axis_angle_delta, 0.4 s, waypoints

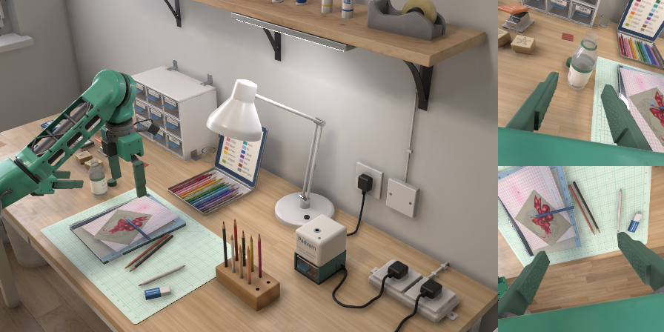R 502 -256 220, 0 0 -100, 0 -100 0, 104. L 500 70 87, 91 3 -42, 4 -100 0, 64. Base. Camera -69 -1361 956, 57 65 -50, 74 -67 -3

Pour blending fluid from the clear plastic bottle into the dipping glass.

right position: 0.0 0.0 0.0
left position: 4.9 0.0 -2.8; rotation: 0.04 -1.00 0.00 9.7; gripper: 6.3
